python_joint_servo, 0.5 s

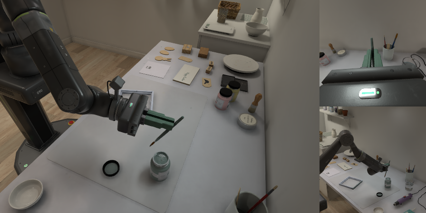R joints 25 56 73 125 44 39, 787 -156 233, 97 18 -15, 19 -98 2, 7. Torso joints 475. Camera 873 -482 590, -25 70 -67, 92 38 5
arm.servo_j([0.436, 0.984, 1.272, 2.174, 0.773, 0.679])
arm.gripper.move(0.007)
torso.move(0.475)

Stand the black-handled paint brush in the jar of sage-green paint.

arm.servo_j([0.463, 1.186, 1.197, 2.380, 1.046, 0.494])
arm.gripper.move(0.000)
